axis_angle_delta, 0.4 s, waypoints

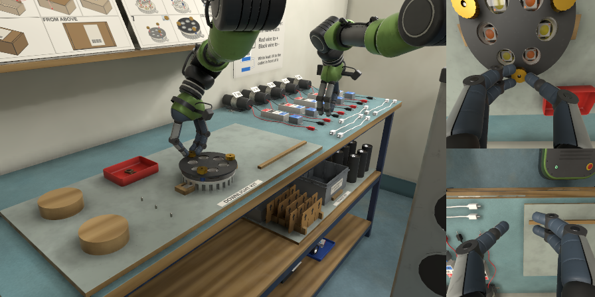R 303 -427 132, -1 0 -100, -8 100 1, 36, tips 0 -27 146, 12 26 147, -12 26 147. L 484 -4 76, 0 -2 -100, 16 99 -2, 13, tips 0 15 144, 12 -15 146, -12 -14 145. Base. Camera -129 582 425, 60 -70 -38, -76 -65 0

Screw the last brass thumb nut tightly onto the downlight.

right position: 0.0 0.0 0.0; rotation: -0.46 -0.88 0.08 0.1; gripper: 3.6; thumb: 0.0 -0.1 0.0; index: 0.0 0.0 0.0; middle: 0.0 0.0 0.0
left position: 0.0 0.0 0.1; rotation: 0.00 -0.02 -1.00 23.0; gripper: 0.1; thumb: 0.0 -3.1 -1.7; index: 0.0 2.6 -1.3; middle: 0.0 2.4 -1.2
base: 0.0 0.0 0.0
